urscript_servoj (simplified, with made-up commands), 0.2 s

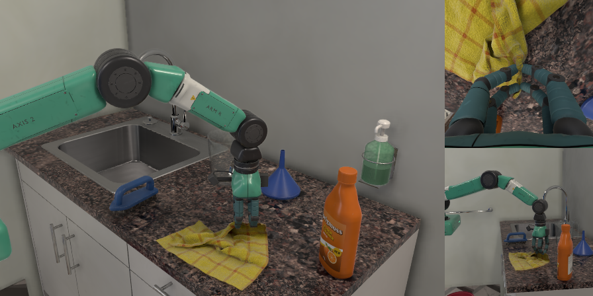R joints 21 65 60 0 55 -71, 656 -231 52, 1 0 -100, 64 77 0, 0, tips 18 -6 145, 18 10 145, -18 9 146, -18 -5 143. Torso joints 932. Camera 8 -855 636, 62 68 -39, 74 -67 1
servoj([0.3688, 1.1314, 1.0408, -0.0023, 0.9631, -1.2465])
rq_move(255)
set_thumb([0.018, -0.006, 0.145])
set_index([0.018, 0.010, 0.145])
set_middle([-0.018, 0.009, 0.146])
set_ring([-0.018, -0.005, 0.143])
set_torso([0.932])

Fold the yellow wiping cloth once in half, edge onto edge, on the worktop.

servoj([0.3719, 1.1409, 1.0292, 0.0016, 0.9696, -1.2484])
set_thumb([0.018, 0.002, 0.141])
set_index([0.018, 0.002, 0.143])
set_middle([-0.018, 0.003, 0.144])
set_ring([-0.018, 0.002, 0.138])
